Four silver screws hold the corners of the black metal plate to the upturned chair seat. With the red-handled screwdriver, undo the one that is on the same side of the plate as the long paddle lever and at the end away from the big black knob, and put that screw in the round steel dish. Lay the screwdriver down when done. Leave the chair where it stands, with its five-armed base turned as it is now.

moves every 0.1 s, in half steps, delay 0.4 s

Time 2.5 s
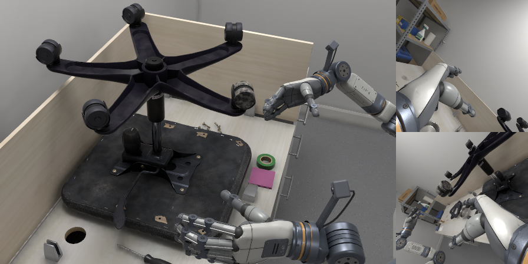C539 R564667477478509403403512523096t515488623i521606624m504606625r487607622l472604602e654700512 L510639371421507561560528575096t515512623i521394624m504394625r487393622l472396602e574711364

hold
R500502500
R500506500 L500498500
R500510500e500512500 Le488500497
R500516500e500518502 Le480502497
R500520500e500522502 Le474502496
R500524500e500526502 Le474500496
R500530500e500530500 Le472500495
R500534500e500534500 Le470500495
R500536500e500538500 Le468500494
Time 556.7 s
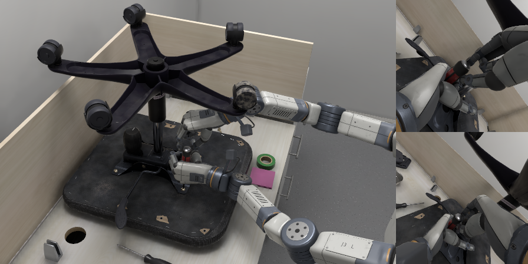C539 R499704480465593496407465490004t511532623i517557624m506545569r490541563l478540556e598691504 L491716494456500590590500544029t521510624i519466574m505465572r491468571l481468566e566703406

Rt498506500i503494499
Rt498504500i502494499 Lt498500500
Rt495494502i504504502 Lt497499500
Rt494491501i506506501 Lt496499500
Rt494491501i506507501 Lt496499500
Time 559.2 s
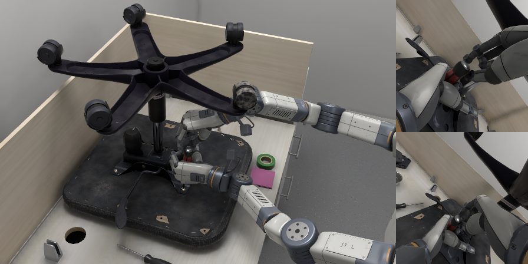C539 R498704480465593496407464490000t505540623i524554624m506545569r490541563l478540556e598691504 L491716494456500590590500544033t521513623i519466574m505465572r491468571l481468566e566703406

Rt504492500i497507500 Lt496501498
Rt511491500i489508500 Lt497500499
Rt515493500i486507500 Lt500494502
Rt513497500i489502500 Lt504487504
Rt508504499i494496499 Lt505497502
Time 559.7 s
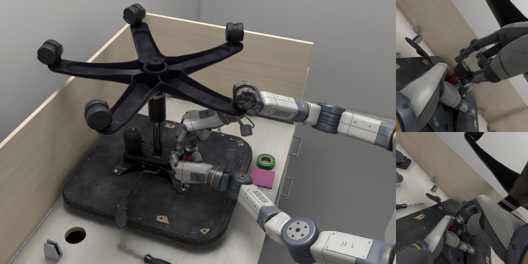C539 R498704479465593496407464490006t498532624i531561625m506545569r490541563l478540556e598691504 L491716494456500590590500544030t514511623i519466574m505465572r491468571l481468566e566703406

Rt505511498i498489498 Lt502502500
Rt504514498i500487498 Lt499511497
Rt501512498i501490498 Lt494514494
Rt500510499i502494499 Lt496513495
Rt500509499i503496499 Lt503503499
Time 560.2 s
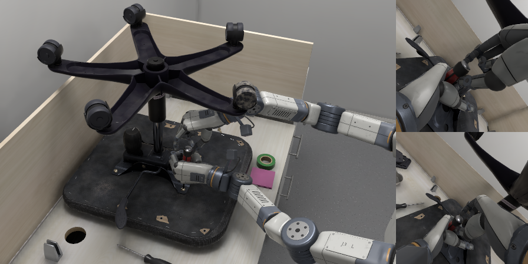C539 R498704480465593496407464490017t512524624i516567625m506545569r490541563l478540556e598691504 L491716494456500590590500544022t515503625i519466574m505465572r491468571l481468566e566703406

Rt500508499i504496499 Lt507496502
Rt499508499i504496499 Lt507494503
R499500496t498508499i504495499
Rt498508499i504494498
Rt498506500i503494499
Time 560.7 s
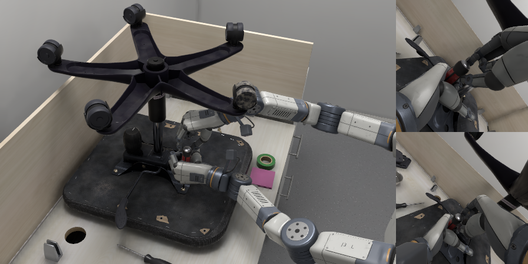C539 R499704480465593496407465490003t510533623i517557624m506545569r490541563l478540556e598691504 L491716494456500590590500544038t512519620i519466574m505465572r491468571l481468566e566703406

Rt499504500
Rt495493502i505504502 Lt500499500
Rt494491501i507507501 Lt499498501
Rt495491501i506508501 Lt497498500
Rt501492500i500508500 Lt496498500
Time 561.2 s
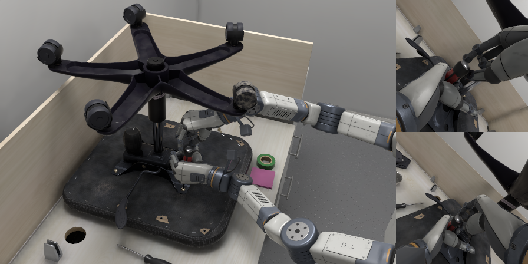C539 R498704480464593496407464490000t505541622i525554624m506545569r490541563l478540556e598691504 L491716494456500590590500544032t519513623i519466574m505465572r491468571l481468566e566703406

Rt508491500i492508500 Lt495499499
Rt514492500i486507500 Lt497495501
Rt515494500i487505500 Lt501492503
Rt510501500i492498500 Lt504495502
Rt506508499i497492499 Lt502500500
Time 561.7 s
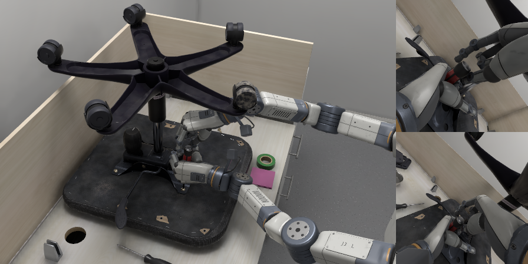C539 R498704479465593496407464490008t499531624i530563625m506545569r490541563l478540556e598691504 L491716494456500590590500544030t516511623i519466574m505465572r491468571l481468566e566703406

Rt504514498i500487498 Lt496507497
Rt501513498i501488498 Lt495511496
Rt501511498
Lt503502500
Ri502497498 Lt506499501
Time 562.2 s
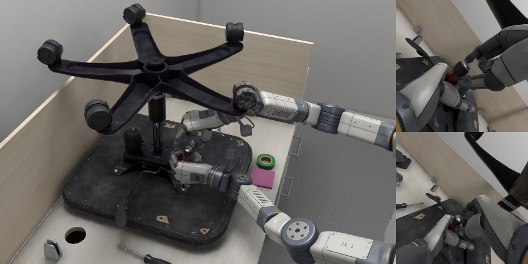C539 R498704480465593496407464490015t512525624i516566625m506545569r490541563l478540556e598691504 L491716494456500590590500544025t517505625i519466574m505465572r491468571l481468566e566703406

Rt501507498 Lt506498502
Rt501507498i502497498
Rt501507499i502497499 Lt502499501
hold
Rt501506499
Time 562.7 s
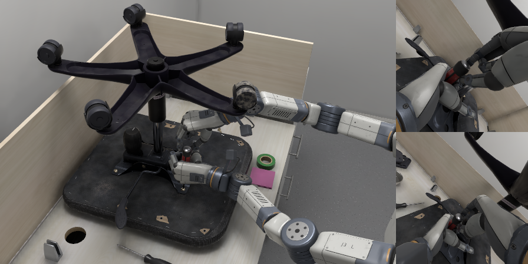C539 R498704480465594496407465490004t511532623i517557624m506545569r490541563l478540556e598691504 L491716494456500590590500544033t516514622i519466574m505465572r491468571l481468566e566703406

Rt503504499i501498499
Rt501499500i501502500
Rt500492501i502509501
Rt499490502i502510502
Rt501492501i500508501
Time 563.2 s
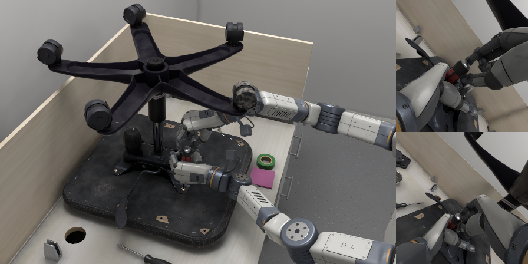C539 R498704480465594496407465490001t509535623i519557624m506545569r490541563l478540556e598691504 L491716494456500590590500544032t519513623i519466574m505465572r491468571l481468566e566703406

Rt504496501i497504501
Rt507498500i495502500
Rt507499500i495501500
Rt500501500i501500500
Rt504501500i499501500m500500502r500500502l500500501 Lt498500500
Rl501498503 Lt496500500
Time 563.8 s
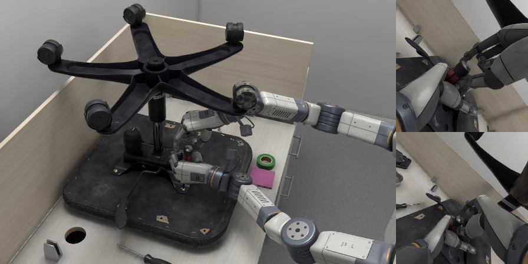C539 R498704479465593496407464490017t508524624i519568625m506545569r490541563l478540556e598691504 L491716494456500590590500544032t519513623i519466574m505465572r491468571l481468566e566703406

Rt507499500i498503500m500499505r500500502 Lt494499500
Rt506498500i499503500m500500502r500500502l501499503 Lt494499499
Rt506499500m500500502 Lt495498499
R508500500t506500500m500500501 Lt498498500
R518498500 Lt501491503
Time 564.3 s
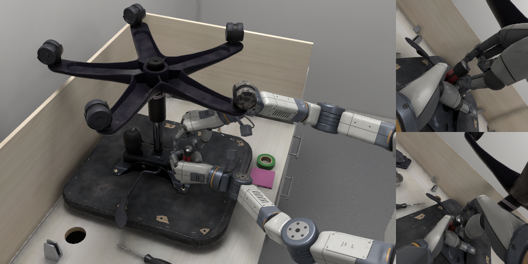C539 R498704479465593496407464490019t511523624i516569625m506545571r490541564l478540557e598691504 L491716494456500590590500544032t518513623i519466574m505465572r491468571l481468566e566703406

R517498496502502500500 Lt503489504
R508498492t501501500 Lt503490503
R500500490500500500500t498501500
R499500496t497501500
Rt497500500
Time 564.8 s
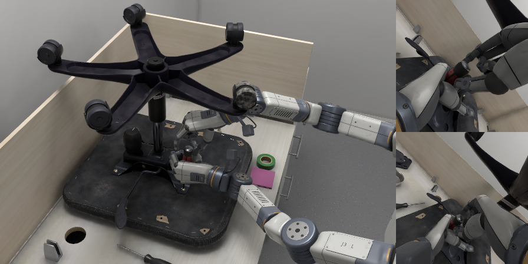C539 R500704479464593496407464490023t517520624i515572625m506544574r490541566l479539560e599692505 L492716494456500590590500544029t512510623i519466574m505465572r491468571l481468566e566703406

hold
hold
R501500504
hold
R501500504
R500500502
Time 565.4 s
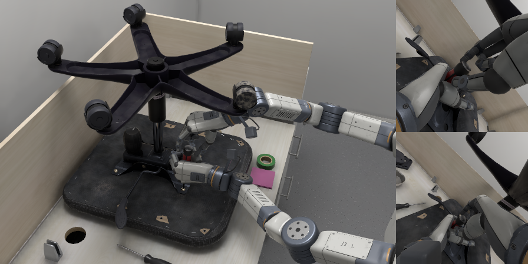C539 R501704478464593496407464490022t515521624i515572625m506544574r490541566l479539560e599692506 L491716494456500590590500544019t515500626i519466574m505465572r491468571l481468566e566703406

hold
hold
Rt500504500i500495500
hold
Rt500504500
Rt500504500i500495500
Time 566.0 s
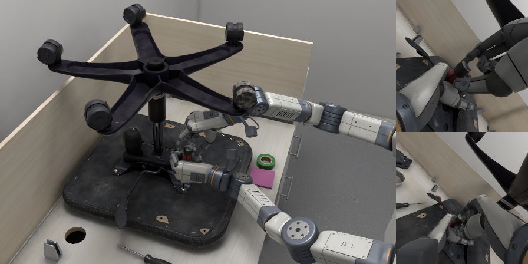C539 R501704479464593496407464490022t515521624i515572625m506544574r490541566l479539560e600692506 L491716494456500590590500544019t515500626i519466574m505465572r491468571l481468566e566703406

Ri500495500
Rt500503500i500495500
Ri500497499
Rt500508498i501492497m500500498r500500498l500500498
Rt501513497i502487496m500500497r500500497l500500497
Rt501515496i502486496l501500497
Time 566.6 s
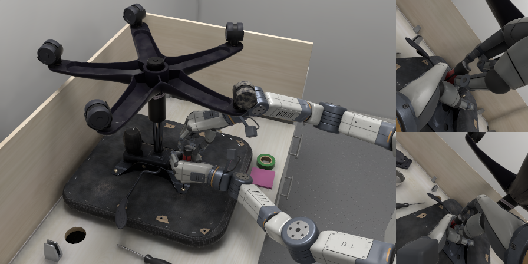C539 R501704479464593496407464490014t515526624i515566626m506544574r490541566l479539560e600692506 L491716494456500590590500544019t515500626i519466574m505465572r491468571l481468566e566703406

Rt501515496i502485496m500500497r500500497l501500497
Rt501516495i502484495m500500497r500500497
Rm500500497l500500498
Rm500500497r500500497l500500498
Rm500500497l500500498
Ri503483495m500500497r500500497l500501498
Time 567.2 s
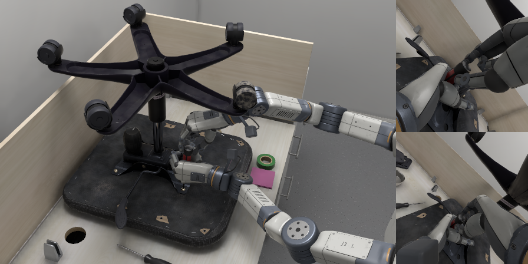C539 R501704479464593497407464490011t515528624i515565625m506544571r490541563l479539557e600692506 L491716494456500590590500544019t515500626i519466574m505465572r491468571l481468566e566703406

R500500500m500500497l500501498
R500502500
Rm500501498r499501498l500501499
hold
hold
Rm500500499r500502499l500501499
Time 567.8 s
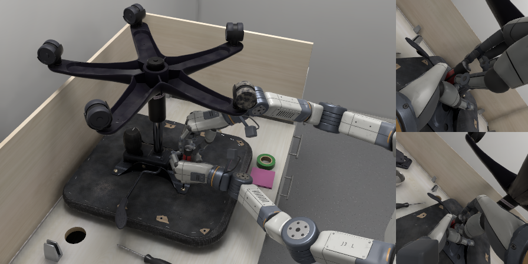C539 R501704479464593497407464490011t515528624i516564625m507544565r491540558l479540552e600692506 L491716494456500590590500544019t515500626i519466574m505465572r491468571l481468566e566703406

hold
R500504500
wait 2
R498504501
R495504503
R493504502
R491504502
R491504502
R491504502
hold
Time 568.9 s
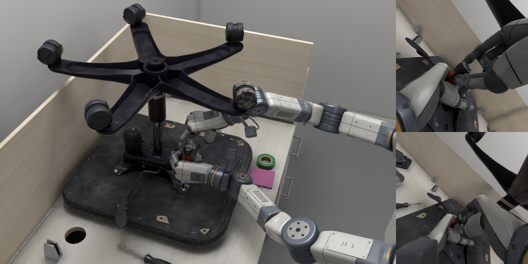C539 R501704479464593497407464490011t515529624i516564625m507545563r490543556l478542551e599692506 L491715494456500590590500544019t515500626i519466574m505465572r491468571l481468566e566703406

hold
R500500500
hold
hold
hold
